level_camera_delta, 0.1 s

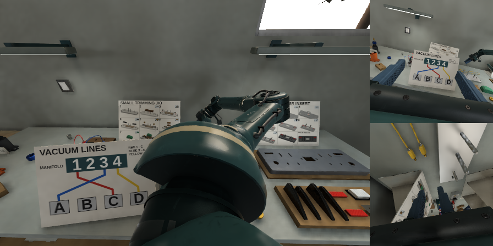R 51 417 607, -59 81 -2, 4 0 -100, 28. L -368 173 -135, -10 7 99, 99 3 10, 110. Base. Head -79 32. Camera 573, 0 52 85, 100 0 0

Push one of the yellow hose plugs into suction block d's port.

R509544502501500495500 L500500500 B500500500
